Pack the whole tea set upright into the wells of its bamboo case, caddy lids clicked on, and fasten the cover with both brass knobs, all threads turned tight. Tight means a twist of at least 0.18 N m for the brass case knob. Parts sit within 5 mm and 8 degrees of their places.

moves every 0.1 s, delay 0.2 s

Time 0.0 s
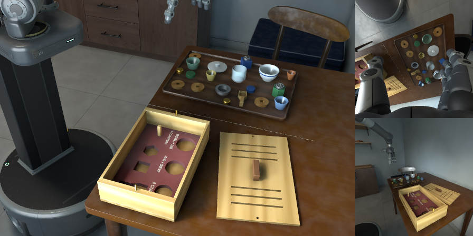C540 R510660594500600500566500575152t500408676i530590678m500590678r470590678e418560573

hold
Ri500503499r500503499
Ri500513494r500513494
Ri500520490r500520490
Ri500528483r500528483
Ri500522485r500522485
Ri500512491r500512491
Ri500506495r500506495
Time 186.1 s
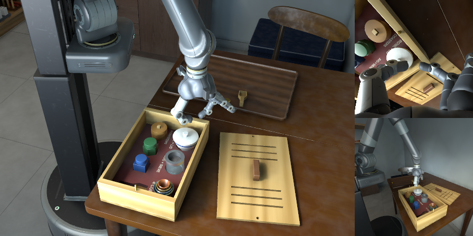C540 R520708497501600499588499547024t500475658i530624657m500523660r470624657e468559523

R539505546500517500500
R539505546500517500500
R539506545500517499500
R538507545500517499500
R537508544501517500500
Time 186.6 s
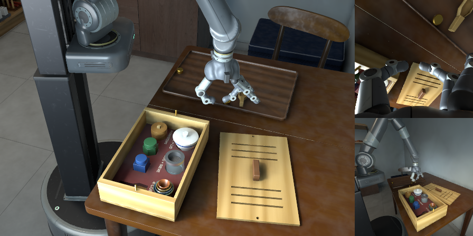C540 R542710522500600499599500515024t500475658i530624657m500523660r470625657e483563534

R535510541501516500500
R530512535500513499500
R523515527500510499500
R515515518500507499500
R508514508
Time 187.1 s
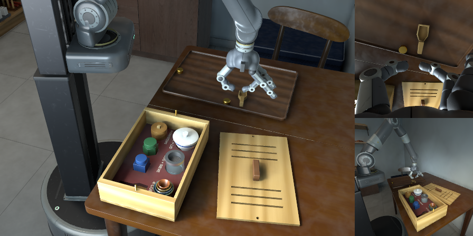C540 R561716545499600500599501485024t500475658i530624657m500523660r470625657e498571547

R503509503
R500504501
hold
hold
hold
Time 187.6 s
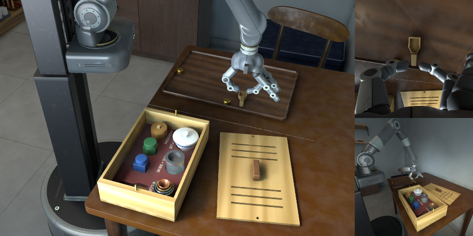C540 R565722550500600500598500479024t500475658i530624657m500523660r470625657e503576550

hold
R500507500t500499500e504505495
R500515500e508509494
R500518499e509510497
R500515500e508509499
R500510500e506506500
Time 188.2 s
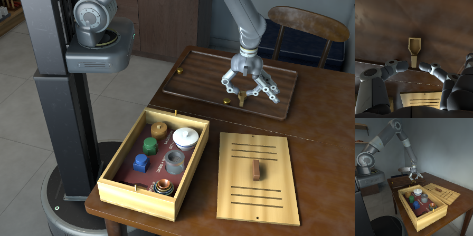C540 R565725550500600500598500479024t500475658i530624657m500523660r470625657e505577548

R500507499500499500500e504504500
Re502502500
R500501500
hold
hold
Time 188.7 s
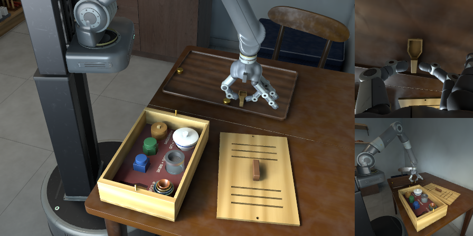C540 R565731550500600500598500480025t500474658i530624657m500523660r470625657e508581548

Rt500505500m500495499
hold
Rt500505500m500495500
Rt500504500m500495500
Rm500495500
Rt500503500m500495500
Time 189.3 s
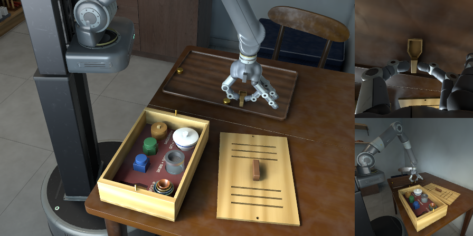C540 R565730550500600500598500480016t500479658i530624657m500518660r470625657e508581548

Rt500499499m500499499
Rt500501498i500497503m500496497r500497502
Rt500503498i500494505m500493496r500493506
Rt500505497i500493506m500493496r500493506
Rt500505498i500492506m500493497r500492506
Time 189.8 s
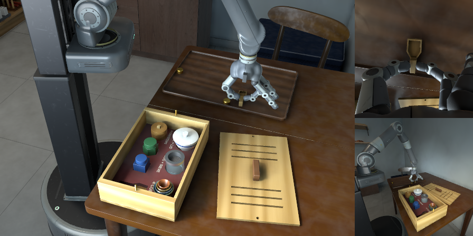C540 R565730550500600500598500480011t500480657i530623658m500514659r470623659e508581548

Rt500506498i500492506m500493497r500492506
Ri500492506r500492506
Ri500492505m500492497r500492505
R500499500i500492505r500492505
R500496500i500492505r500492505
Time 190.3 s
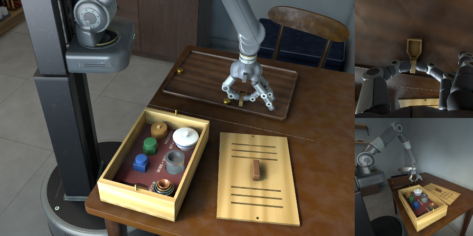C540 R565730550500600500598500480009t500481657i530612667m500514659r470611668e508581548

R501493501i500492505r500492505
R504495504t500506498i500492504m500492496r500493504
R508498508
R508500509t500506497i500495502m500492496
R506501507
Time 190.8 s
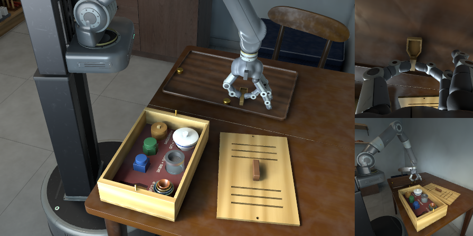C540 R566728551500600500598500480008t500482658i530599674m500513660r470600675e507580549

R503502504
R501504501i500498501r500499500
hold
hold
Rm500491496r500497501
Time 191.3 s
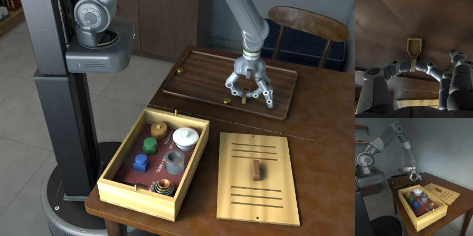C540 R569729554500600499598500480008t500482658i530596676m500513660r470598675e509581551

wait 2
Rt500503499m500495498r500501500
Rt500500499m500499500
Rt500498500m500502500
Rt500497500m500503500
Rt500495500m500505500
Rt500493500i500509496m500509500r500508496
R500500500t500495500i500519490r500516491
Ri500522486r500521487
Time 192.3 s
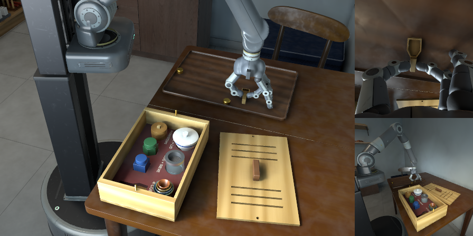C540 R569730554500600500598500480013t500479658i530595676m500516660r470597676e509582550

Ri500518487r500518487
Ri500511491
R500496500i500508494r500505496
R500489500i500505496r500503497
R500483500r500508493
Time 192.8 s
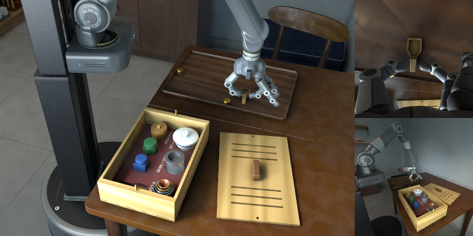C540 R569730554500600500598500480025t500474658i530620661m500523660r470618663e509582550

R500478500r500505496
R500481500
Rr500502498
R500499500
hold
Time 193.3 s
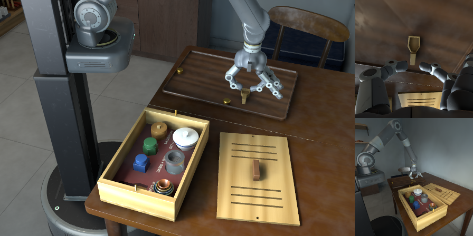C540 R569721554500600500598500480026t500474658i530624657m500523660r470623658e504576550

Rr500501499
Rt500498503i500499501m500503503r500499501
Rt500484514i500491507m500517513r500491507
Rt500463521i500479515m500541520r500479515
Rt500447517i500474517m500552516r500471518
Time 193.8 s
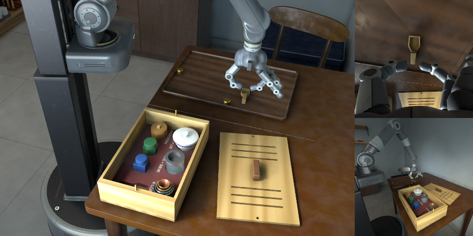C540 R569721554500600500598500480029t500473660i530624658m500525662r470624658e504576550

Rt500449506i500475514m500545506r500475514
Rt500466498m500525499
Rt500482496m500515497
hold
hold
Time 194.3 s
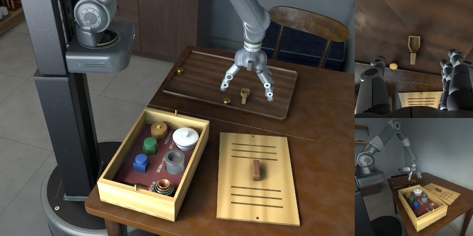C540 R569721554500600500598500480149t500412678i530593677m500584680r470592678e504576550

R500497500500493500500t500507499i500491500m500492499r500491500
R500495500500484500500t500512499i500487500m500488499r500487500
R499492499500474499500t500510499i500489500m500490499r500489500
R499490498500466499500t500509499i500489500m500490500r500489500
R499489498500460500500t500507500i500489500m500488500r500489500
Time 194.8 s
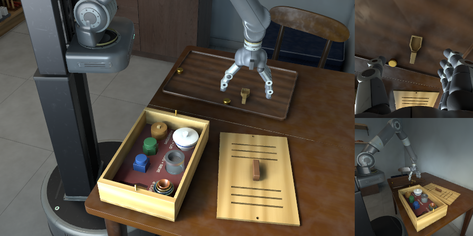C540 R569719554500600500600500496139t500417677i530580678m500580678r470580678e504576549

R499489498501457500500t500507500i500489500m500488500r500489500
R500488498501457500500t500507500i500489500m500489500r500489500
R500489498500457500500t500507500i500489500m500488500r500489500
R500493499500459499500t500508500i500489500m500488500r500489500
R500497499501462500500t500508500i500489500m500488500r500489500
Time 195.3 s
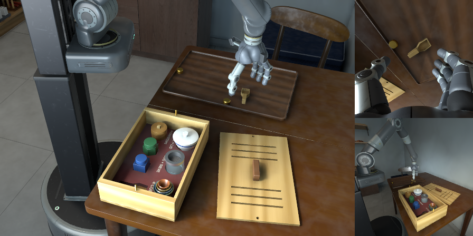C540 R568713553501600501573499568114t500427676i530565678m500564678r470564678e500573540

R500504499501469500500t500509499i500488500m500488500r500489500
R500510499501478500500t500510499i500488500m500488500r500489500
R499512500500488500500t500511500i500488500m500488500r500488500
R500511500500495500500t500511500i500488500m500488500r500488500
Rt500511500i500489500m500495500r500488500
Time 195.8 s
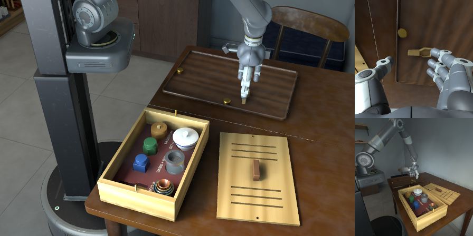C540 R568714552501600503523497597084t500439676i530547678m500546678r470548678e499575533

R500502500t500511500i500495500m500495500r500495500
Rt500512500i500496500m500496500r500495500
Rt500512500
Rt500503500i500499500m500499500r500499500
Rt500502499i500497499m500497499r500497499
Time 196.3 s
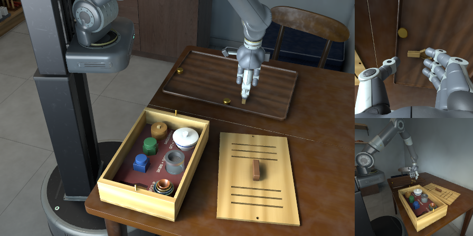C540 R568716553501600503521497598058t500454676i530536678m500536678r470536678e501577532

Rt500504500i500499500m500499500r500499500
Rt500505500
R500501500t500505500m500501500r500501500
R500507500t500502500i500499500m500499500r500499500
R500514500t500502500i500500499m500501500r500501500
R500517500i500500499
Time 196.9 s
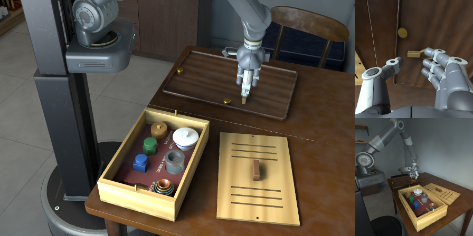C540 R568717553501600503521497598049t500462676i530535678m500534678r470534678e501577532

R500517501500501500500i500501500
R499515501
R500512500
R500508500
R500505500i500499500
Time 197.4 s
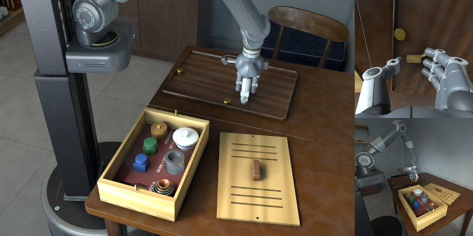C540 R568726553500600503522497598048t500463676i530535678m500534678r470535678e505582533

hold
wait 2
Rt500505500i500495500m500495500r500495500
hold
Rt500505500i500495500m500495500r500495500
Rt500505500i500495500m500495500r500495500
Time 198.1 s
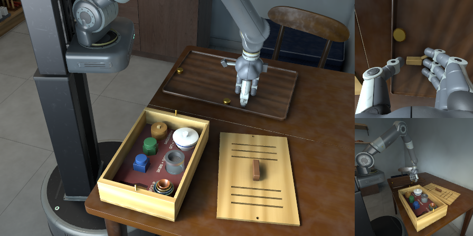C540 R568728553500600503522497598047t500464676i530533678m500534678r470534678e507583533

Rt500501500i500499500m500499500r500499500
Rt500504499m500498500r500499500
Rt500506498i500499499m500496499r500498499
Rt500507498
R499494500t500508498i500497499m500494498r500496499
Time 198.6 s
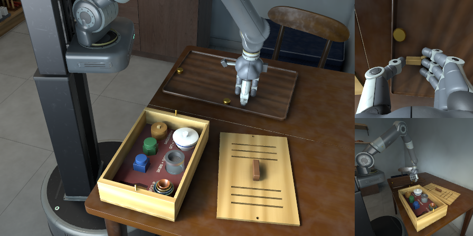C540 R568728553500600503522497598039t500468676i530528678m500531678r470528678e507583533

R499484499500501500500
R495471495499503500500i500498500m500493498
R488459488499505500500i500498500m500492498
R479457478499509501500r500499500
R470465467498514501500m500491498
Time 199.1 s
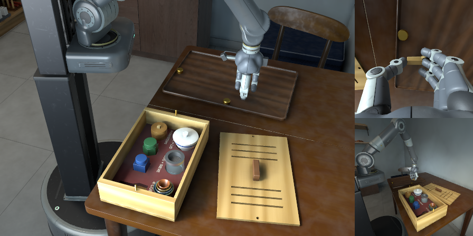C540 R566718551501600502525498597036t500471675i530525677m500531678r470525677e502578533

R463477459498518502500i500499500
R459487455498520502500
R458494454498520502500
R458497454497520503500
R458497454497520503500
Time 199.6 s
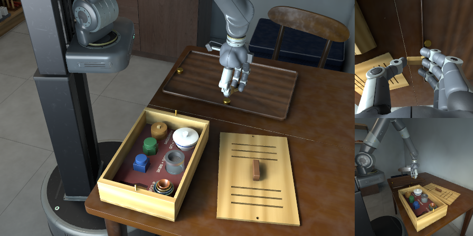C540 R548704530500600498553502585036t500471675i530524677m500531678r470524677e483563532

R458497454498519503500
R458497454498519503500
R458497454498520503500
R458497454498520503500
R458498454498520503500
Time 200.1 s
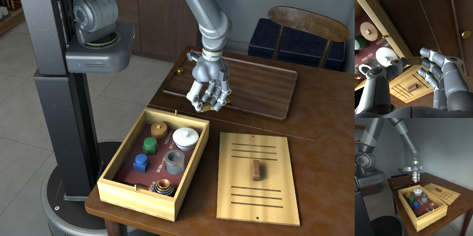C540 R525703505494600496580507559036t500471675i530524677m500531678r470524677e471558530

R458498454498520503500
R459497454499519504500e488501486
R459496454499519504500
R458497453499520503500
R459498454499520503500
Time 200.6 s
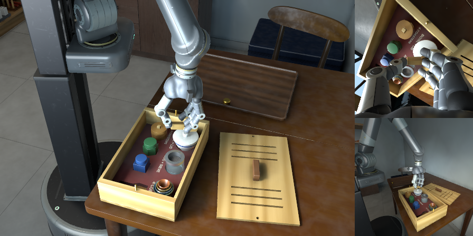C540 R502701479487599497596513525036t500471675i530524677m500531678r470524677e463557524

R459498455499519504500
R461499457499518504500
R465501461500517503500
R470504466500514502500
R474508471500512502500
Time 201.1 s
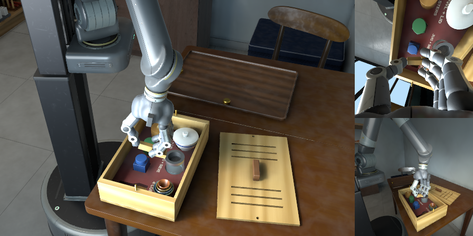C540 R480700454482598502598519489036t500471675i530524677m500531678r470524677e459560514

R480512478500509502500
R487515485499506501500
R493515491499504501500
R496511496
R499507499
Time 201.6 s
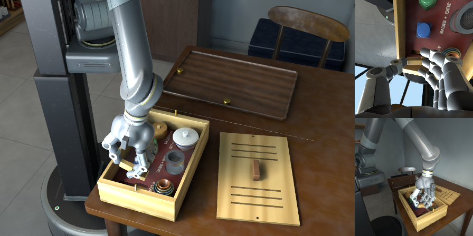C540 R469706442480598507593521471036t500471675i530524677m500531678r470524677e459567503

hold
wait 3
R500500500
hold
hold
R500501499
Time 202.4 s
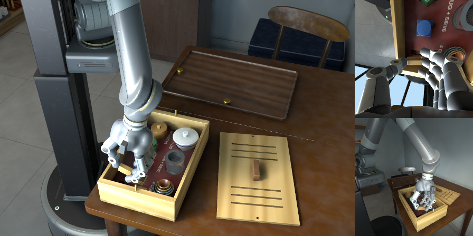C540 R468709441479598506593522470036t500471675i530524677m500531678r470524677e460569501

R499503499500499500500
R499504499
R500506500
R501510500
R500515500
R500516500
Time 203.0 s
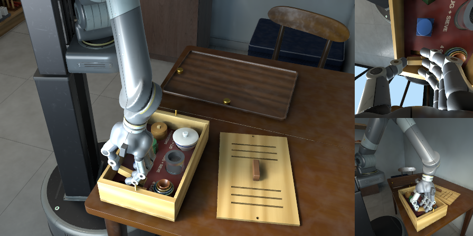C540 R468711441479598506593522471036t500471675i530524677m500531678r470524677e461570499

R500514500
R500510500
R500507500
R500503500
hold
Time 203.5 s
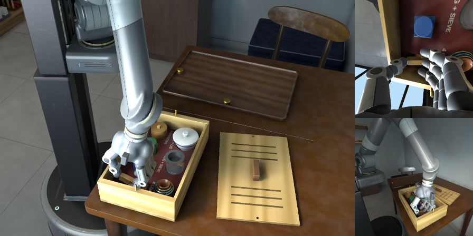C540 R468719441479598506593522471036t500471675i530524677m500531678r470524677e463574495

hold
R502500500t500502500m500495499
R504500499t500499500m500499500
Rt500499500i500502500m500502500r500502500
R502498500t500498499i500503500m500504500r500503500
R502490500t500498499i500505500m500505500r500505500
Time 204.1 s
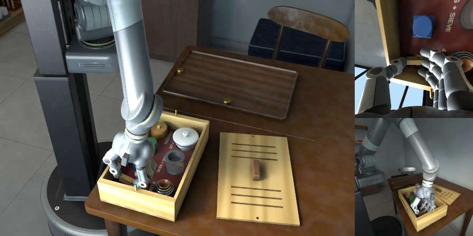C540 R468719440479598506593522471037t500470676i530524677m500530678r470524677e463575495

R504480500t500496500i500508501m500505500r500508501
R510470502500499499500i500507501m500502500r500507501
R519465504500499498500t500497501i500506501r500506501
R534468507500498498500m500499500
R547477509499497497500t500498500r500502500
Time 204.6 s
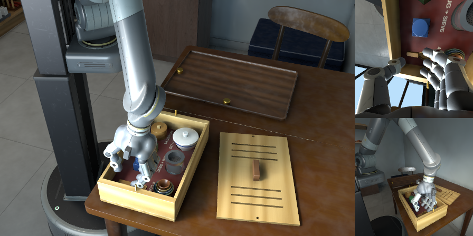C540 R471711441480598506594521472047t500466675i530531678m500536678r470531678e462570499

R555489510499497496500t500499500
R557498511499497496500
R557503511499497496500e515507499
R558505511499496495500
R558505511499496495500
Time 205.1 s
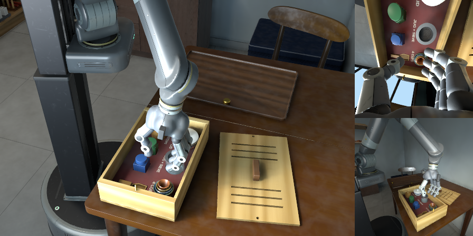C540 R496701446486599503596515476048t500463676i530534678m500535678r470534678e467567507

R558505511499497495500
R557505511499497495500
R557505511499496495500
R557505511499496495500
R557506510499497495500
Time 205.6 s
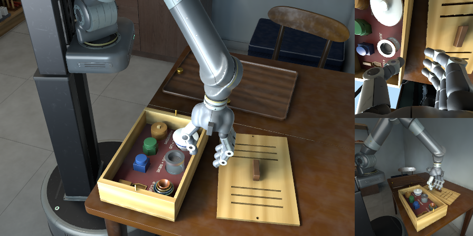C540 R528703452494600501598507482048t500463676i530534678m500535678r470534678e478573506

R553510509499497495500
R547514509499497495500
R536518507499497496500
R525520504500498497500
R512518501
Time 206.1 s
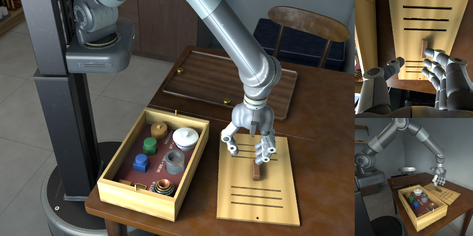C540 R558708458501600500599499488048t500463676i530534678m500535678r470534678e491583505

R504513500
R501507500499500499500
hold
R499500500
hold
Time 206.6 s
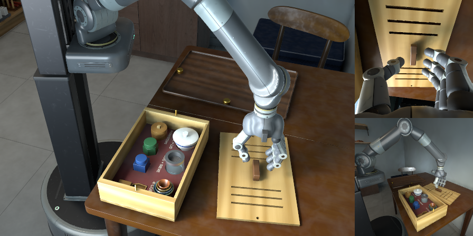C540 R566716459504600500599496490048t500463676i530534678m500535678r470535678e496590504

hold
hold
R500503500t500505500i500495500m500495500r500495500
R500507500
R500509499t500505500i500495500m500495500r500495500
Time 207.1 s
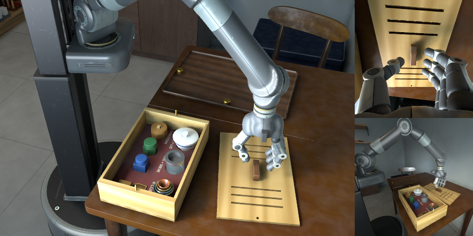C540 R566717459504600499599496490048t500464676i530534678m500535678r470534678e496590504

R500509499t500505500i500495500m500495500r500495500
R499509500t500501500i500499500m500499500r500499500
R499509500t500503499i500498499m500498499r500498499
R499509499t500503500i500498500m500498500r500498500
R500508499t500502500i500499500m500498500r500499500
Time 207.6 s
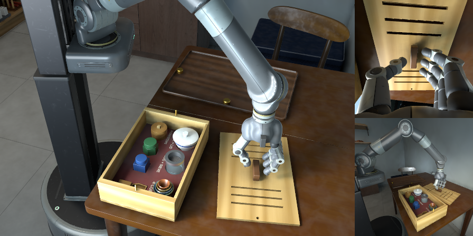C540 R565722459504600499599496490035t500470676i530528678m500528678r470528678e497592503

R500508500t500504499i500498500m500497500r500498500
R500509500t500501500i500499500m500499500r500499500
R499508500t500502500m500499500
R499506500t500499500i500501500r500501500
R500503500t500499500i500500501r500499500
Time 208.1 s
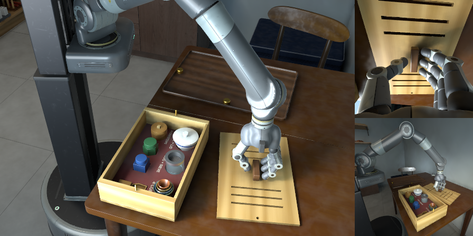C540 R565726459504600499599496490029t500473675i530526678m500526678r470526678e498595502

R500501500
Rr500499500
hold
Rt500503500i500495499m500496500r500497500
Rt500509500i500494499m500495500r500496500
Ri500494499r500496500
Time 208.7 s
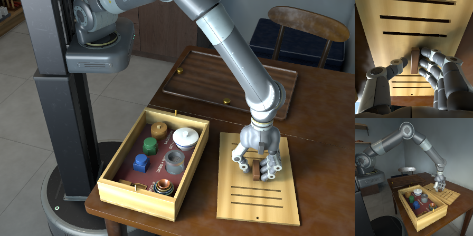C540 R565728459504600499599496490030t500472675i530526679m500525678r470525678e498596501

Rt500504500i500495500m500495500r500496500
Rt500503500i500501500m500495500r500496500
Rt500499500i500501500m500500499r500496500
Rt500504499i500497499m500498499r500498500
Rt500515494i500490497m500491497r500493497
Rt500526488i500485495m500485495r500487495
Rt500527486i500484494m500484494r500485494
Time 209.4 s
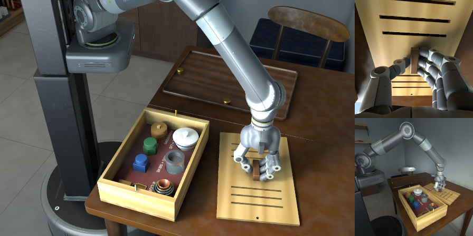C540 R565728459504600499599496490018t500479675i530521678m500521678r470520678e498596501

Rt500526487
Rt500525488i500485495r500486495
R500498500m500485495
R500489500t500524488i500486495
R500477500
R498461500500501500500t500524489m500486495r500487495
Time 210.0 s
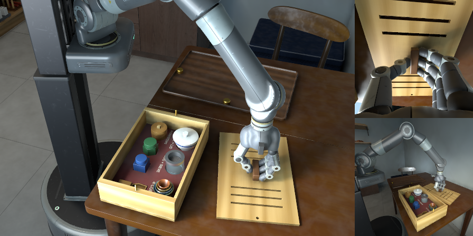C540 R565727459504600500599496490014t500482675i530519678m500519678r470519678e498596501

R493449501t500523489
R482445502500501500500
R470449503500502500500
R457461504500504500500
R448474505501505500500
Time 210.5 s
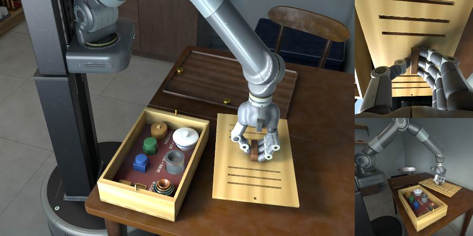C540 R559704459505600499599495489014t500482675i530519678m500519678r470519678e491582506

R442486506501505501500
R440493505500504501500
R440497506500504501500
R442497506501505501500t500522490i500487495m500487495r500488495
R446497505501505501500
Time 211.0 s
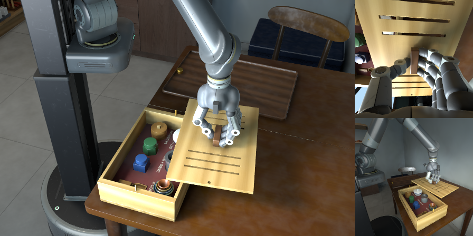C540 R530694461505600498598495480014t500482675i530519678m500519678r470519678e472565515

R450498505501504501500e474487509
R456499504500503501500
R461500504500503500500
R467502504
R472504503500502501500
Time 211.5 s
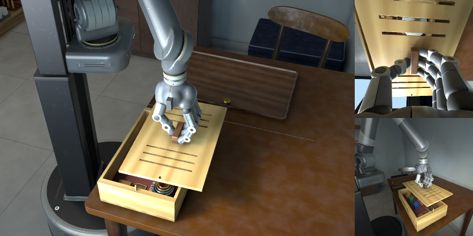C540 R502694464505600498596495473014t500482675i530519678m500519678r470519677e457556521

R478506502500502501500
R484507501
R491507501500501500500
R496506501
hold
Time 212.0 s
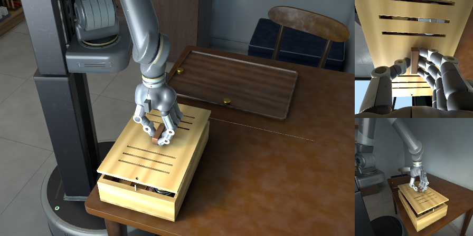C540 R490698465504600498595495470014t500482675i530519678m500519678r470519677e452555523

hold
hold
R500499500
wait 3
R500500499501500500500
R500501497501500499500
hold
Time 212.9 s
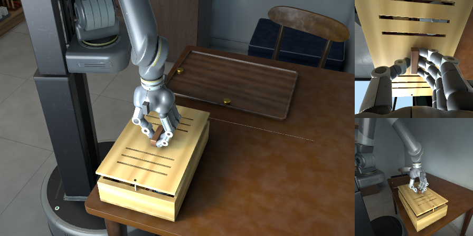C540 R489699465504600498595495469014t500482675i530519678m500519678r470519677e452555522

R499499500
hold
hold
hold
R500499500500501499500
